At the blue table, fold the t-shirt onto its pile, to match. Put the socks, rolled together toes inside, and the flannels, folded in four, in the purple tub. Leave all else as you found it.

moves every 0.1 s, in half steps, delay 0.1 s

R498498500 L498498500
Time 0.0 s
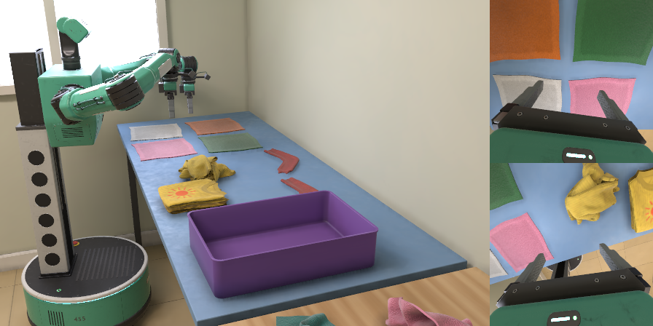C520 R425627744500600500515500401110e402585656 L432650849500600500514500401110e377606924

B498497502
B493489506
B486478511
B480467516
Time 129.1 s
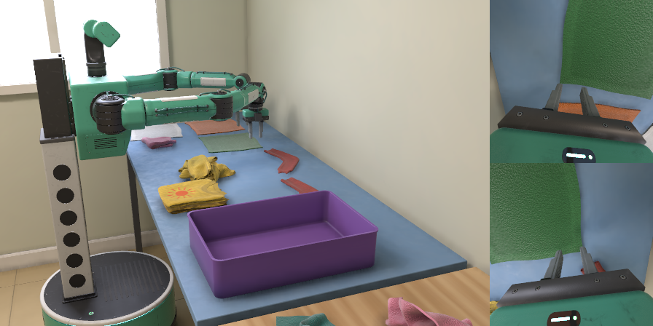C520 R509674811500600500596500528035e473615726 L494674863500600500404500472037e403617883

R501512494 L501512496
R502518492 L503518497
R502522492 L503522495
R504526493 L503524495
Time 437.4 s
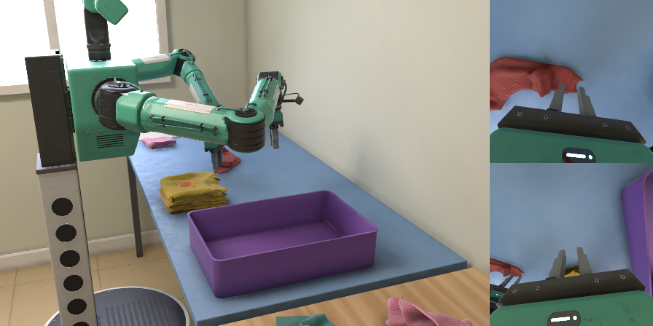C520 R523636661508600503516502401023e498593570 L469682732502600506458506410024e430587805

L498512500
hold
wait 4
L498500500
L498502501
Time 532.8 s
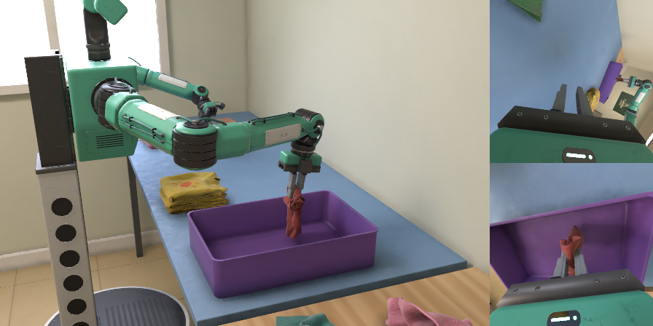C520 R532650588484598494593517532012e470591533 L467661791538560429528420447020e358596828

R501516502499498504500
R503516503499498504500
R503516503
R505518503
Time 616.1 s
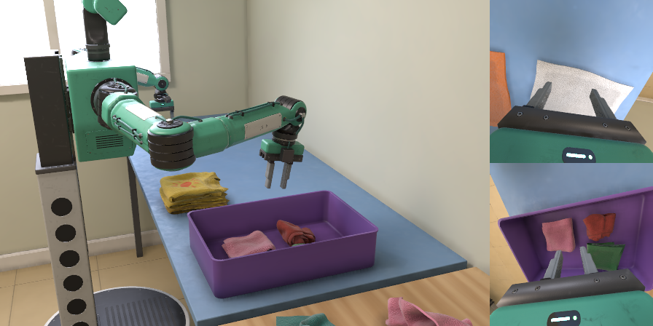C520 R519636582486599495594514532036e457588524 L397673857501600500406500467078e319584817

R514446553505500487500 L500504500
R513450573505500487500e539488526 L498504500e504500499
R512460585505500487500 L498506500e505502503
R513472590505500489500 L498506500
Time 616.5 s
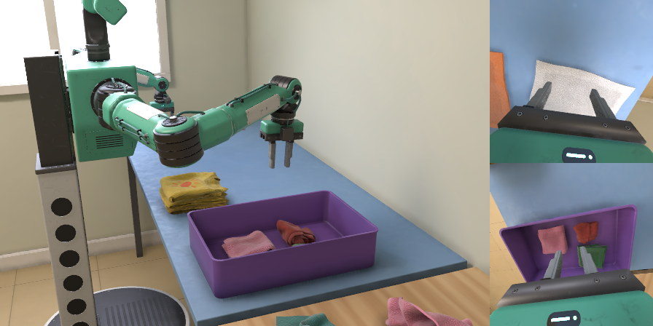C520 R522625595497600498594504533036e465586529 L397674857500600500406500467078e320585818

R513490590 L499504498
R512502589 L499504498
R511510591 L499506498
R511512593 L498506500
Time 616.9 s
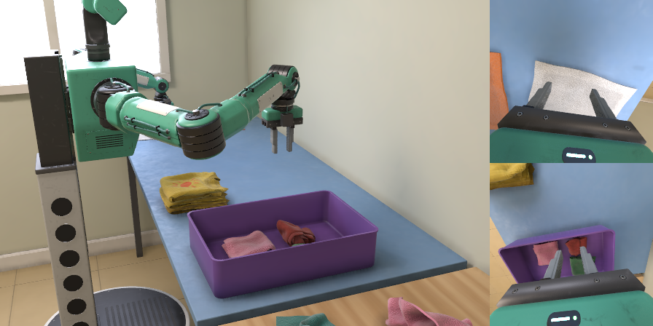C520 R525623615500600500595500533036e478586541 L397676857501600500406500467078e320585818

R510516595e562502568 L498504500
R510520595500500498500e557502571 L500504498
R508522595e554502575 L500504498
R506524594 L499504498
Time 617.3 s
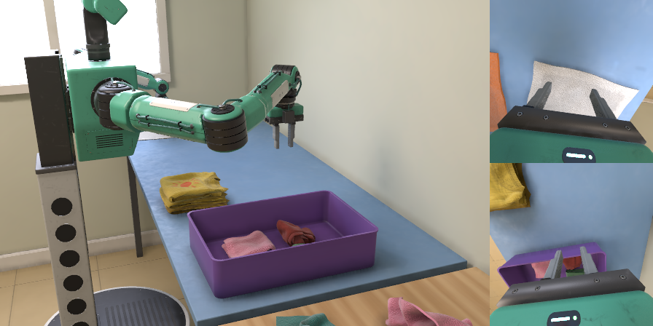C520 R528628636501600500595500533036e491587556 L397678857501600500406500467078e321585818

R505524590 L498504500
R504526585 L499506498
R503526581 L499504498
R502528577 L499504498
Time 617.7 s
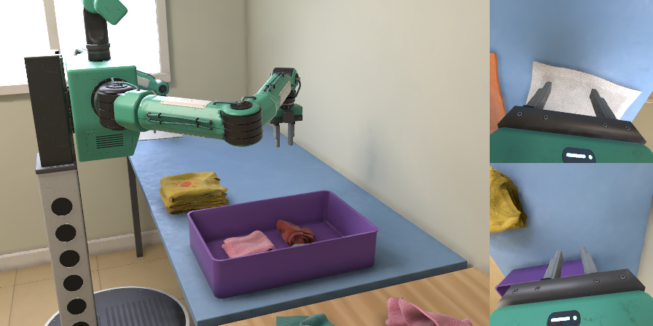C520 R530633656500600500595500533036e499589572 L397679857501600500406500467078e321585818

R501528572 L499504498
R500532568e520508562 L499504498
R499534564e517510560 L499502498
R499534557 L499502498
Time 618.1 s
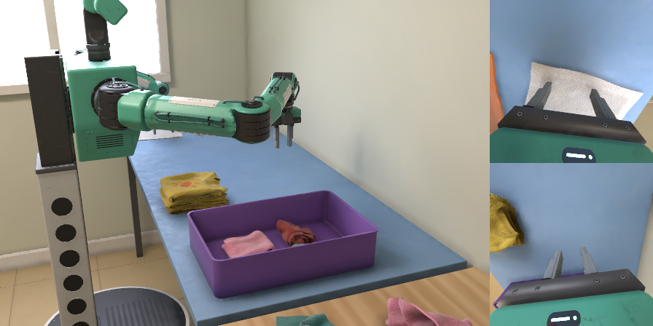C520 R530640673501600500594500533036e504592586 L397681858501600500406500467078e322585819

R497536555 L499502498
R496536550 L499502498
R497534547 L499502498
R496532542
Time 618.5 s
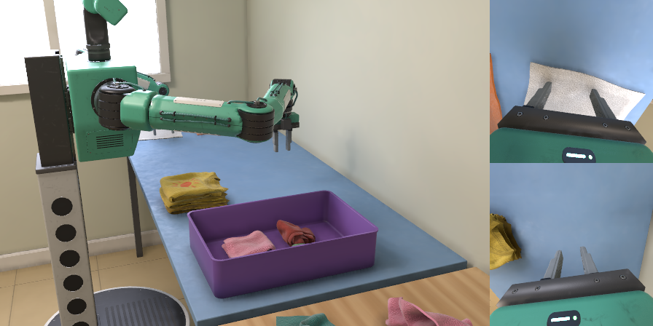C520 R530648685501600500594500533036e505596597 L397682858501600500406500467078e322585819

R497530536 L500500498
R497526530 L500500498
R498514516
R497502503
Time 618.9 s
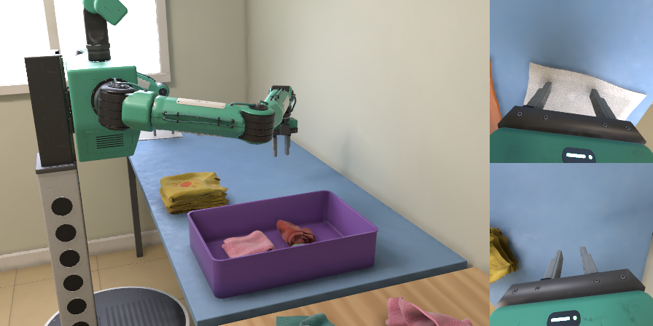C520 R530655693501600500594500533036e506599604 L397683858501600500406500467078e322585819

hold
hold
L499498498
hold
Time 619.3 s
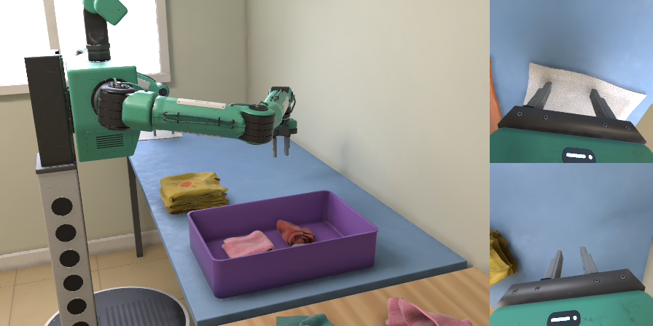C520 R530655693501600500594499533036e506599603 L397682857501600500406500467078e322585819

R500498498
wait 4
L499498498
L499500498
hold
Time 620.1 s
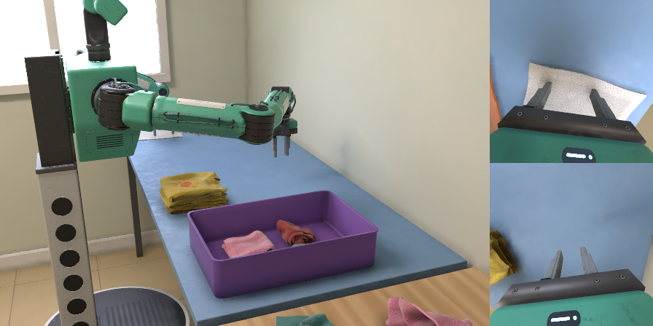C520 R530655693501600500594499533036e506599603 L397683857501600500406500467078e322585819

L500500498
L500500498
L499502498
hold
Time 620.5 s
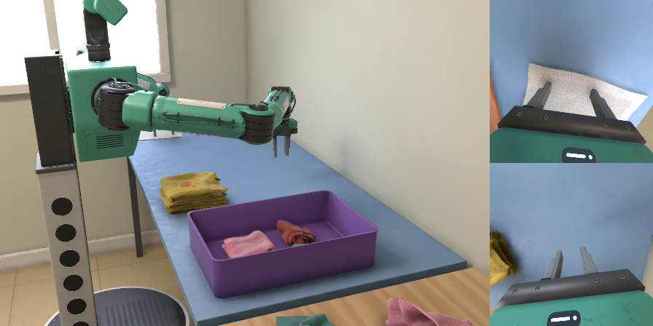C520 R530655693501600500594499533036e506599603 L397683858501600500406500467078e323585819

L499500498
L499500498
L502500492
L505500481
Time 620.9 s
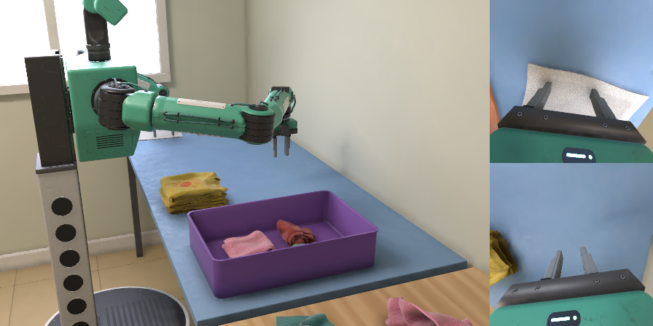C520 R530655693501600500594499533036e506599603 L397684857501600500406500467078e323585819

L509500471
L510502467501498502500
L510502465
L511502464500500500500
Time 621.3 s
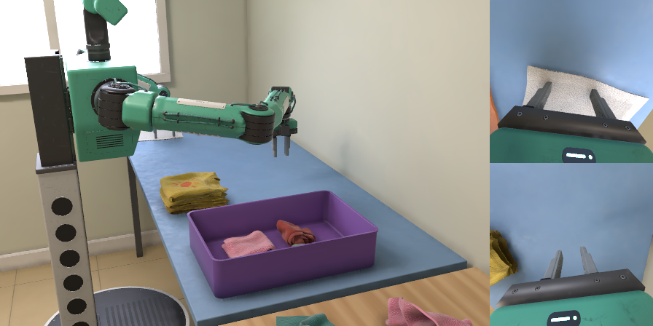C520 R530655693501600500594499533036e506599603 L399685852500600500406500467078e323585819

L511502462
L514500458
L515502456
L517502455
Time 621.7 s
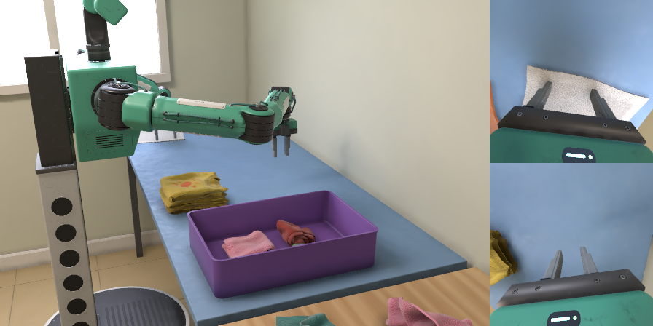C520 R530655693501600500594499533036e506599603 L402685844500600500406500467078e323585819

L517500453
L517502453500498500500
L518502451
L518502449
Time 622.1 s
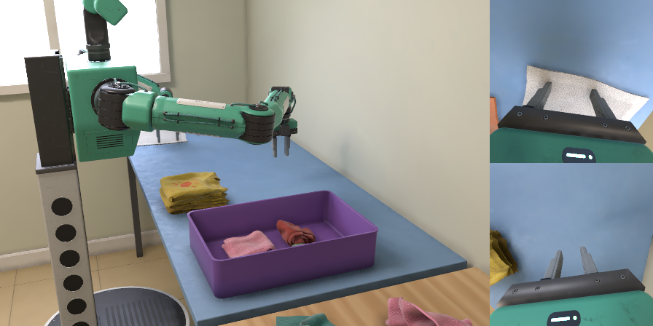C520 R530655693501600500594499533036e506599604 L406685834500600501406500466078e325585820

L521502447
L521502445500500502500
L522502444
L524502444
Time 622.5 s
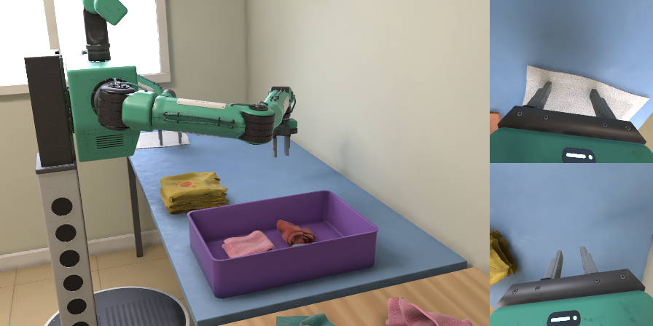C520 R530655693501600500594499533036e506599604 L411685823499600501406500466078e329587822

L526502444500498500500
L529502441500498500503
L530502441498500500503
L534502444
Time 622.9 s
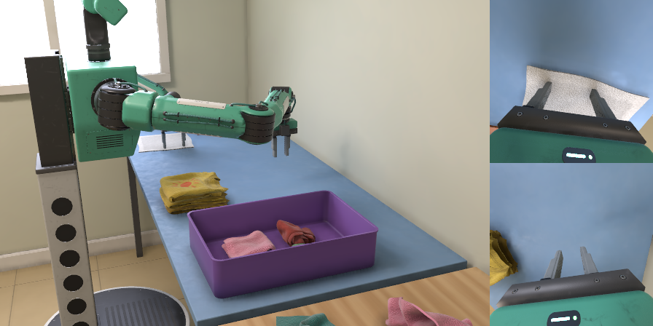C520 R530655693501600500594499533036e506599604 L417685811499600501406500465081e335589824

L538502443500500500497
L542502444500498500500
L533502457
L514502477
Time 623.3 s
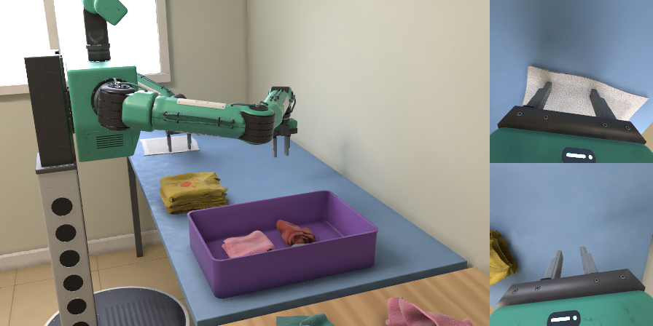C520 R530655693501600500594499533036e506599604 L425685800500600501407500464078e344593826

hold
hold
L499502498500500500503
L510502486
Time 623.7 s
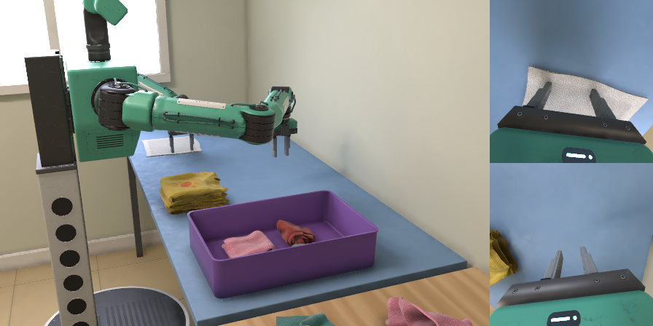C520 R530655693501600500594499533036e506599604 L426685799500600501407500464078e345593826

L527502465
L540502452
L544502447
L546502447500498500500
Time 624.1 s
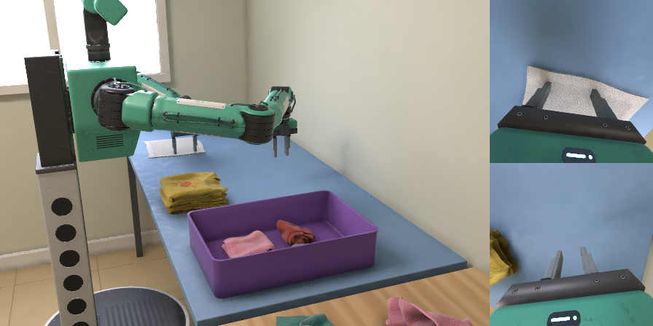C520 R530655693501600500594499533036e506599604 L433685792500600501407500464080e355597827

R499498498 L545502449
L547502450
L549502452
L552502453500498500500
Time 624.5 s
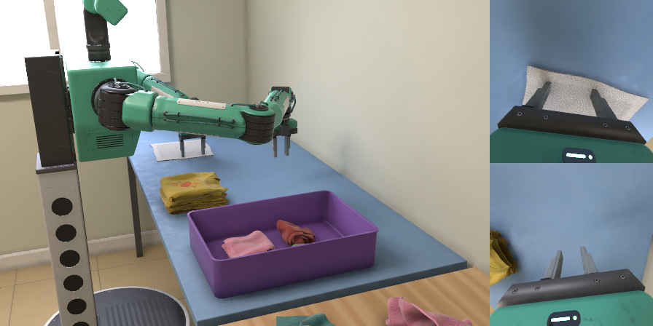C520 R530655693501600500594499533036e506599604 L443685781499600501407500463080e369601827

L552502455
L552502455498498500500
L551502457
L551502457
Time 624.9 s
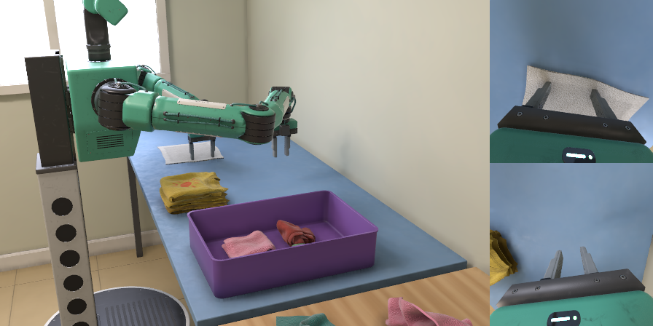C520 R530655693501600500594499533036e506599603 L454685772499600500408500462080e383606825

L551502459500498500500
L551502459
L549502460
L547502460
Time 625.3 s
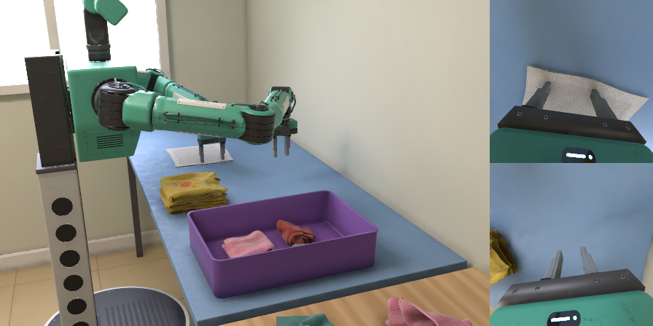C520 R530655693501600500594499533036e506599603 L465685763499600500408499461080e396609821

L547502460500498500500
L544502461
L544502463
L541502465
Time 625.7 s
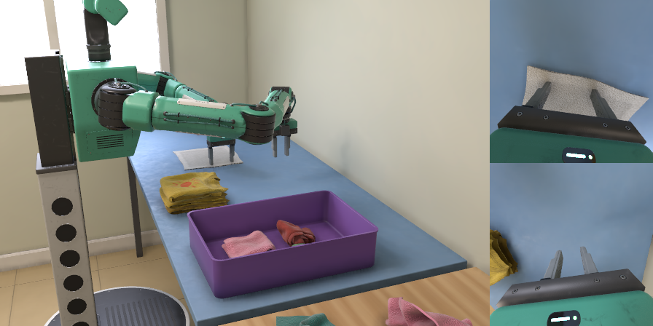C520 R530655693501600500594499533036e506599603 L475685755499600501408499460080e408612815

L539502466
L537502466
L537502468
L534502469500498500500
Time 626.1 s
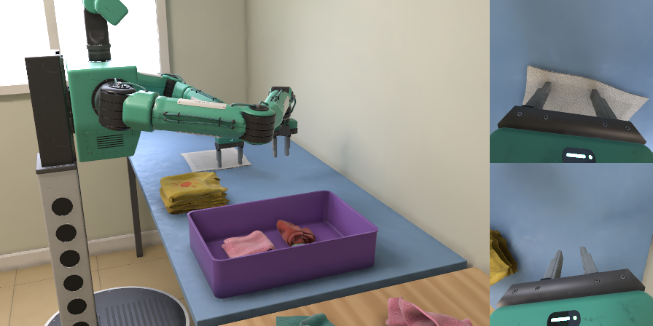C520 R530655693501600500594499533036e506599603 L483685748499600500408500460080e417614810

L534502469
L532502471
L529502472
L526502475
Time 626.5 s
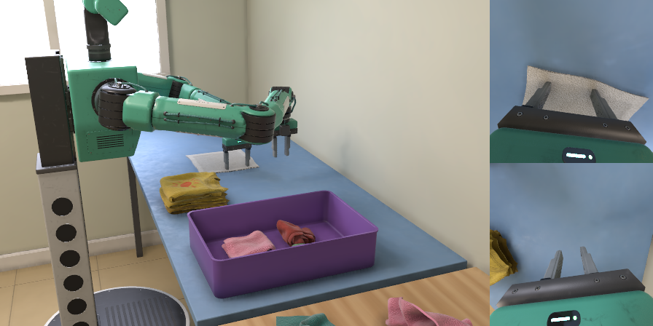C520 R530655693501600500594499533036e506599603 L490685742499600501409500459080e424615804

L526502475
L524502477
L524502479
L516502485
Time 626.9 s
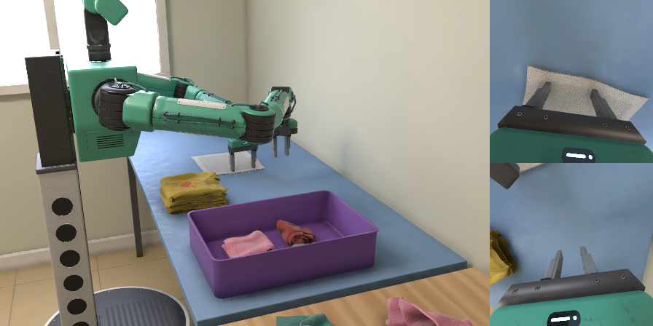C520 R530655693501600500594499533036e506599603 L496685737499600501409500459080e429616799

L508502494
hold
hold
R497502503 L498490500
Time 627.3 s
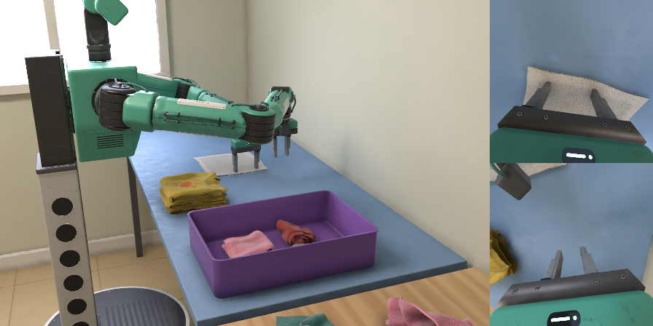C520 R530655693501600500594499533036e506599603 L498685736499600501409500459080e430616798

R496506509 L498478500
R492508515 L498470501498500500497
R490508516500500502500 L499468506
R489508520 L498470508
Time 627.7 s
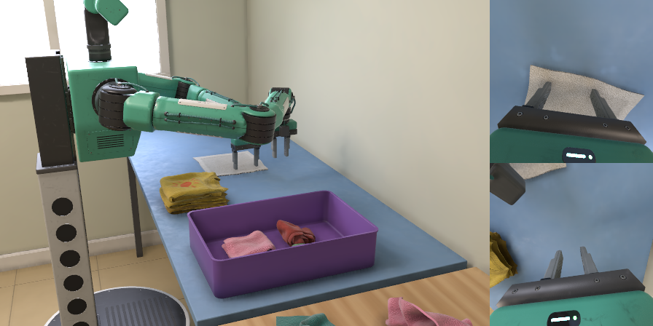C520 R529656695500600500594500533036e506600606 L498680736499600500409499459078e430614800

R488510524 L498478510500500498491
R487514528e499504529 L495484519
R486514534 L494486532500502500491
R484514539 L496488544
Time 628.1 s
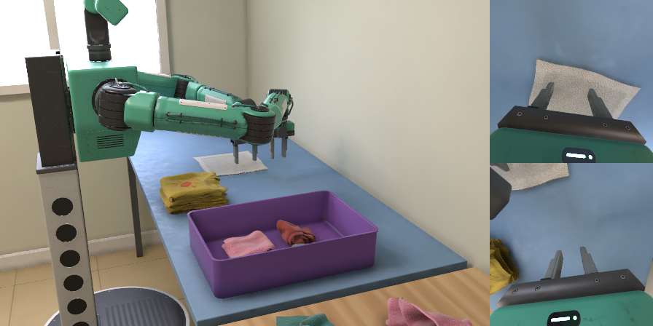C520 R527659701500600500594500533036e506601612 L497676740500600500409500460060e427612803

R481518543 L495490556500504500490
R481518545 L494490567
R480516549 L493492572500502500491e466484529
R480516549 L492494574500504500500
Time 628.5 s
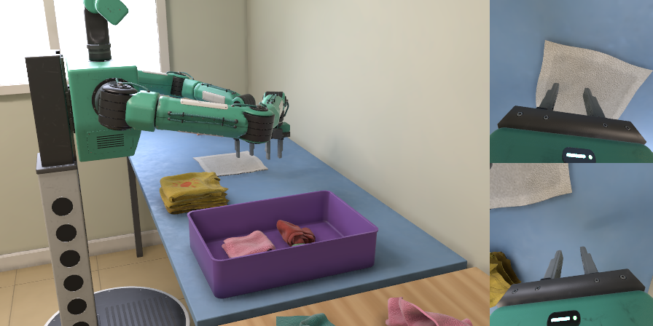C520 R524663711500600500594500533036e505604622 L497674753500600500408500462041e420609809

R481518547 L495494573500504500494
R481520545 L497496565500502500500
R481520543 L497498557500502500500
R484520539 L496502550
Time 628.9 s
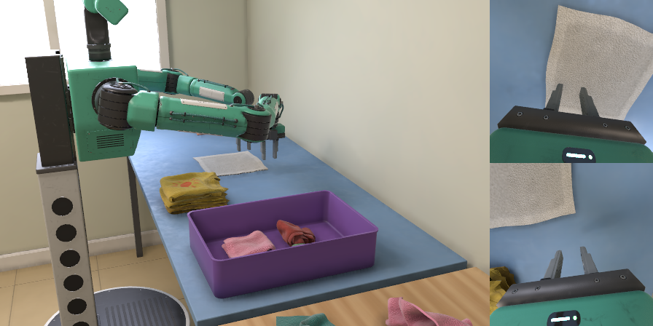C520 R520668721500600500594501533036e502607632 L496673769500600499407500464035e413607813

R485520537e487506544 L497504549502502500500
R483520535 L498506545
R486518532 L498510541500502500500
R487518528 L497510536
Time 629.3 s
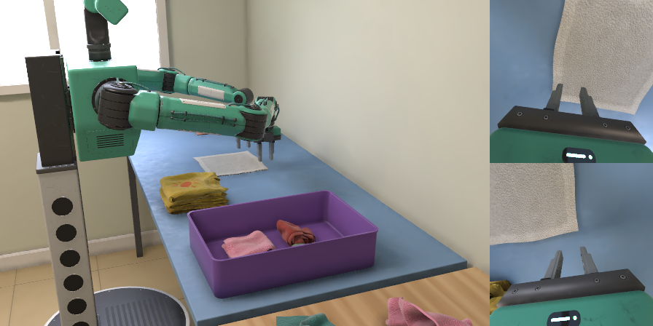C520 R517673730500600500594500533036e500608640 L496675779500600500406500465035e409607815

R487518528 L498510533500502498500
R488516524 L499510529
R491514520 L500510527
R491512519 L499510522502502500500
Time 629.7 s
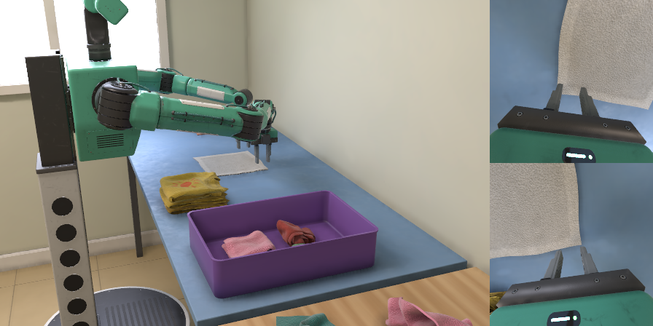C520 R514677736500600500594500533036e497611647 L496678787500600499406500466035e407608816

R492510515 L500510518
R494504507
hold
R499498498 L499496498
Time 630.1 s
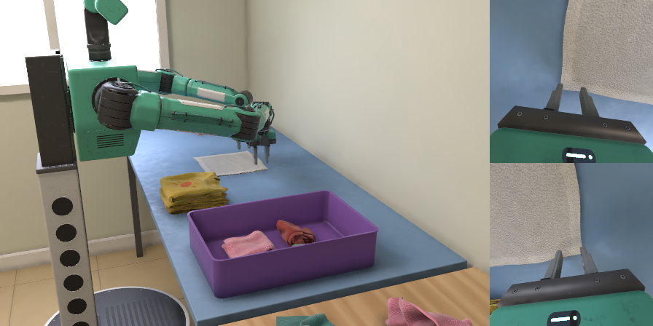C520 R513679739500600500594500533036e496611649 L496680790500600500406500467035e407608816

hold
hold
L499498498
R499502496 L499502498
R499510494 L501508496e509500496
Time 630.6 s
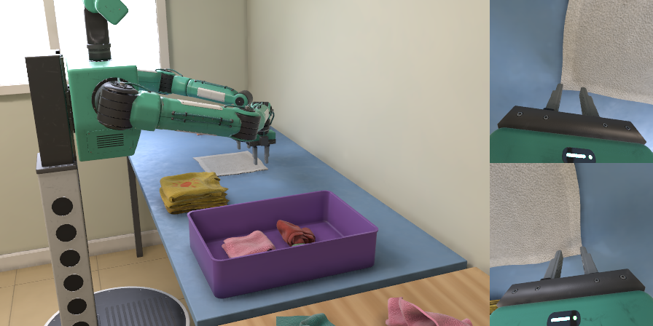C520 R513679739500600500594500533036e496612649 L496680791500600500406500467035e407608816

R501516494 L503514497
R503518495 L504514499
R501514496 L502512499
hold
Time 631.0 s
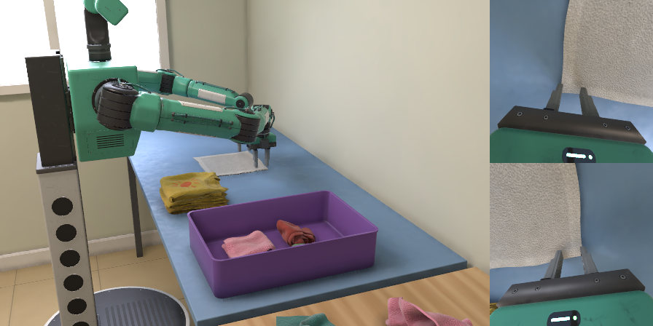C520 R514683739500600500594500533036e495614649 L497683791500600500406500467035e408609816

L499498498
hold
hold
L499498498
R499502496 L499502498
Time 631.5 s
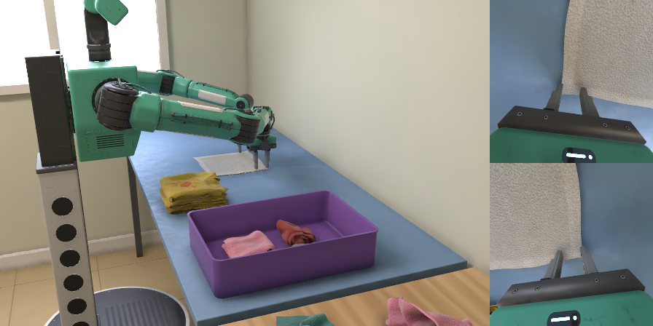C520 R514683739500600500594500533036e495614649 L497684790500600500406500467035e408609816

R499504496 L499504498
R499504498 L499504498
R499504498 L499504498
R499506498 L499506498
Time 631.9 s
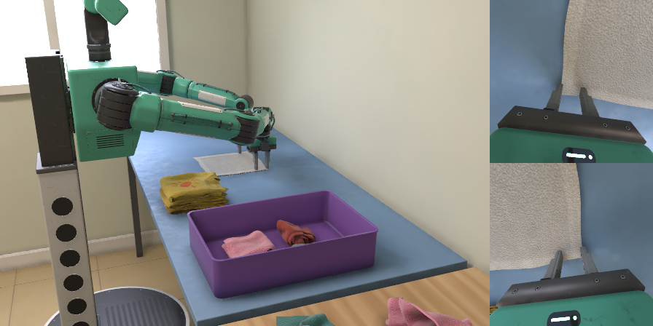C520 R514684739500600500594500533036e495614649 L496685790500600500406500467035e408610816

R499504498500500500490 L499506498500500500492
R495504497500500500490 L495504497
R493504496500500500490 L493504496500500500490
R493506496 L491506496
